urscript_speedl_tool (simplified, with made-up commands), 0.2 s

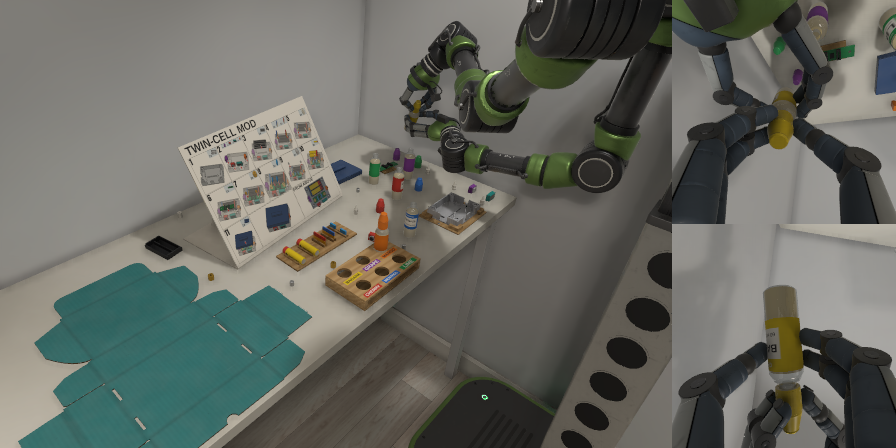R 253 551 1376, -60 3 80, -76 27 -59, 25, tips 0 -21 145, 12 21 146, -12 21 147. L 250 506 1353, 0 88 48, -95 15 -27, 12, tips 0 14 144, 12 -14 145, -12 -15 145. Base. Camera 1545, 2 57 82, 100 -3 0

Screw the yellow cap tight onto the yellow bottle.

right: speedl(in_tool([0.001, -0.003, 0.001, -0.27, 0.00, -0.13]), a=5)
right: rq_move(234)
right: set_thumb([0.000, 0.000, 0.000])
right: set_index([0.000, 0.000, 0.000])
right: set_middle([0.000, 0.000, 0.000])
left: speedl(in_tool([-0.007, 0.002, 0.000, 0.02, 0.08, 2.09]), a=5)
left: rq_move(255)
left: set_thumb([0.000, 0.000, 0.000])
left: set_index([0.000, 0.000, 0.000])
left: set_middle([0.000, 0.000, 0.000])
set_base([0.000, 0.000, 0.00])
